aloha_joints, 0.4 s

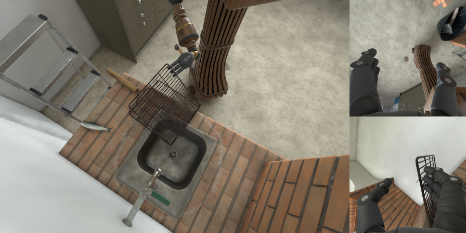R joints -38 21 110 64 70 96, 350 -475 215, 62 -60 51, -5 -67 -74, 71, tips 0 -45 145, 23 43 147, 0 43 147, -23 44 146. L joints -3 147 115 -36 67 -76, 435 370 471, 0 0 -100, 0 -100 0, 126, tips 0 76 145, 23 -74 147, 0 -74 147, -23 -74 147. Torso joints 904. Camera 813 -616 874, -31 9 -95, 25 97 0
[-0.046, 2.561, 1.999, -0.635, 1.169, -1.322, 1.00, 0.000, 0.076, 0.145, 0.023, -0.074, 0.147, 0.000, -0.074, 0.147, -0.023, -0.074, 0.147, -0.655, 0.374, 1.929, 1.118, 1.215, 1.680, 0.56, 0.000, -0.045, 0.145, 0.023, 0.043, 0.147, 0.000, 0.043, 0.147, -0.023, 0.044, 0.146, 0.904]

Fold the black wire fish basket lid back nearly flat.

[-0.047, 2.561, 1.999, -0.635, 1.169, -1.322, 1.00, 0.000, 0.076, 0.145, 0.023, -0.074, 0.147, 0.000, -0.074, 0.147, -0.023, -0.074, 0.147, -0.524, 0.294, 1.969, 0.988, 1.060, 1.430, 0.47, 0.000, -0.037, 0.144, 0.023, 0.039, 0.147, 0.000, 0.039, 0.147, -0.023, 0.040, 0.146, 0.904]
